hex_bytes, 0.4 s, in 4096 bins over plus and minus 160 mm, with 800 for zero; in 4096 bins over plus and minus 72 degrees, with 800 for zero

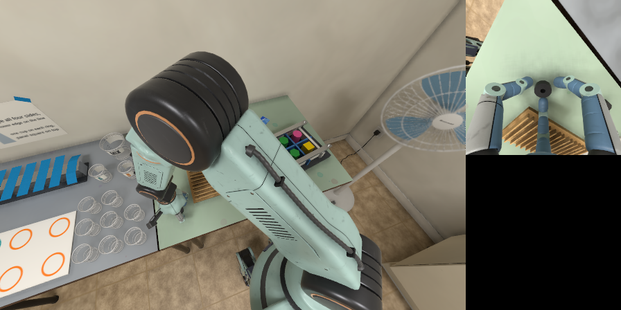R -208 698 200, 0 100 0, -52 0 86, 40, tips 0 -28 147, 24 14 146, -24 14 147. Base. Camera 1515, 0 84 54, 100 0 0

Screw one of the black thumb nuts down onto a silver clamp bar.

802802805800800800CE28008467F67CA7DD7F18417DB7F5800800800
